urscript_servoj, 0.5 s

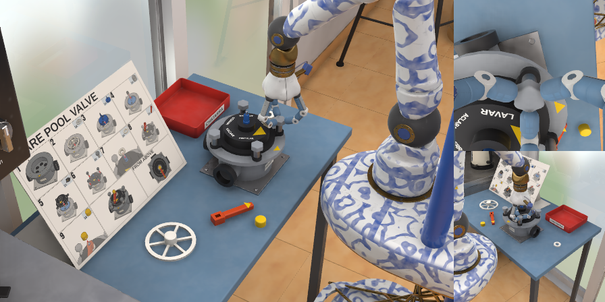R joints 6 5 6 130 -1 45 -132, 381 0 127, 0 0 -100, -68 74 0, 24, tips 0 -20 132, 18 9 133, -17 10 132. Torso joints 489. Base. Camera -188 1262 1195, 38 -66 -64, -87 -49 0
servoj([0.0993, 0.0917, 0.1057, 2.2646, -0.0158, 0.7887, -2.2981])
rq_move(213)
set_thumb([0.000, -0.020, 0.132])
set_index([0.018, 0.009, 0.133])
set_middle([-0.017, 0.010, 0.132])
set_torso([0.489])
set_base([0.000, 0.000, 0.0000])

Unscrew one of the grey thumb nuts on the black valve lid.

servoj([0.1307, 0.0896, 0.1400, 2.2646, -0.0222, 0.7907, -2.8078])
rq_move(239)
set_thumb([0.000, -0.014, 0.129])
set_index([0.008, 0.002, 0.126])
set_middle([-0.006, 0.006, 0.126])
set_base([0.000, 0.000, 0.0001])
